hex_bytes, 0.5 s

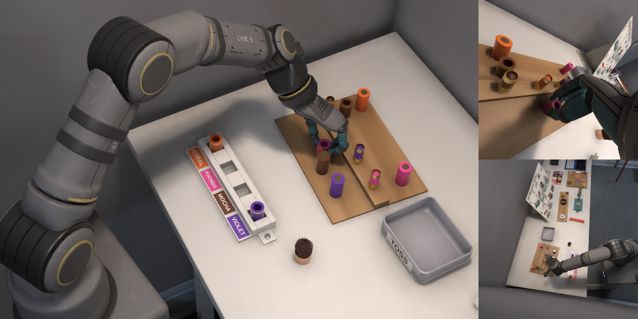R 153 1071 837, 0 100 0, 87 0 -48, 14, tips 13 25 104, 20 51 106, 5 54 106. Base. Camera 1107, 1 80 60, 100 -1 0

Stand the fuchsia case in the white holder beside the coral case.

60F5D4541800800800FFF8008008007FC7E77F68037EB7F7800800800
